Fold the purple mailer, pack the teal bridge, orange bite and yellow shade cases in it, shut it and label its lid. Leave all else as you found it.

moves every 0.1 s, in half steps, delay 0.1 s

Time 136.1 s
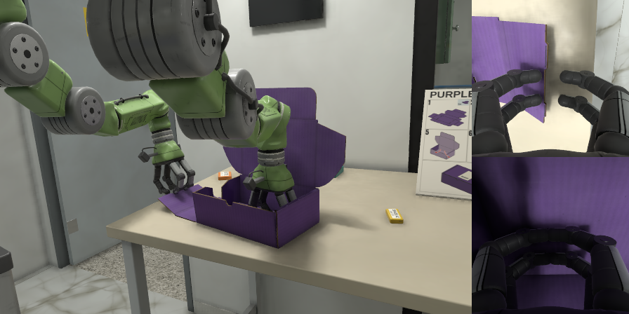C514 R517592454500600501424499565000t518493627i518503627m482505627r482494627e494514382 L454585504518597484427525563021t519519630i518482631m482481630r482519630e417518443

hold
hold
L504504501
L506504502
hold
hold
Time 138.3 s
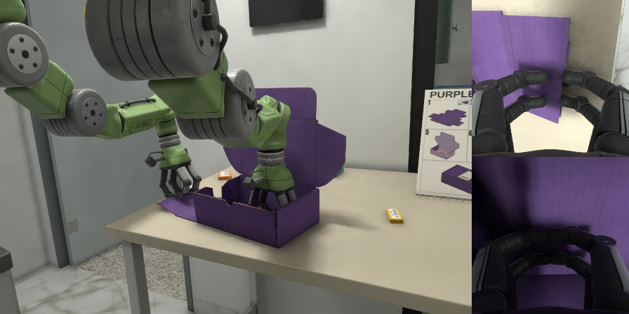C514 R517591454500600501424499565000t518492627i518503627m482505628r482494627e494514382 L459587502517597485427523565012t519519629i518491627m482490626r482519629e419519441

L524478481485500511500t500498501i500495503m500495503r500497501
L527478481489500509500t500500501m500494504r500500501
L527472481t500501501i500494503m500494505r500502502
L529468475507500498500t500498501i500499501m500499502r500499501
L533472470517500496500t500498501i500500501r500499501
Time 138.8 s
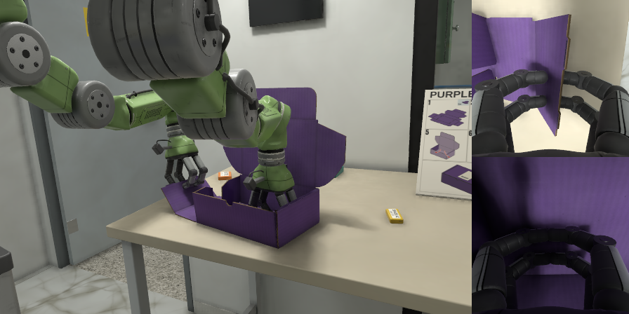C514 R517591454500600501424499565000t518493627i518503627m482505628r482494627e494514382 L464579498512597479426523563011t519516629i518488628m482487628r482514628e422515443

L538490467517502501500r500499501
L539508470514502509500t500498500i500502500m500502500r500498500
L519520487514500514500t500496498i500506498m500506498r500494498
L498522506516500518500t500493496i500510495m500509495r500490494
L492516509513500516500t500493496m500509494r500490494
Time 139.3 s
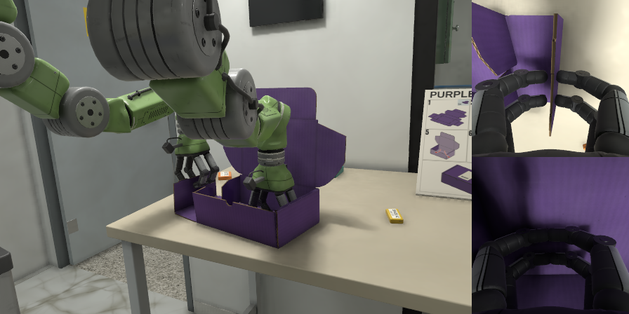C514 R517591454500600501424499565000t518493627i518503627m482505628r482494627e494514382 L471578491508599493426510566007t519513630i518490629m482489629r482513629e422518433

L498510506508500509500t500494497i500508495m500508495r500491495
L500506503
L500504503502500501500i500508496m500507497r500491496
Lt500495497i500509495m500508496r500490495
L502504501m500509495r500489494
